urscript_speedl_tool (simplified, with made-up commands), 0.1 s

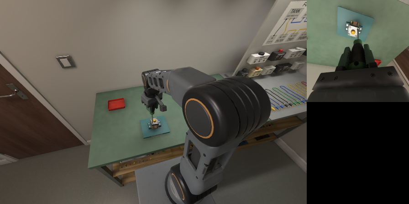R -7 481 409, 0 100 0, -76 0 -65, 31. Base. Head -15 47. Camera 715, 0 73 68, 100 0 0

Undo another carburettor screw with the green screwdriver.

speedl(in_tool([0.002, 0.005, 0.000, 0.00, 0.01, -2.15]), a=5)
rq_move(192)
set_base([0.000, 0.000, 0.00])
set_head([0.00, 0.00])
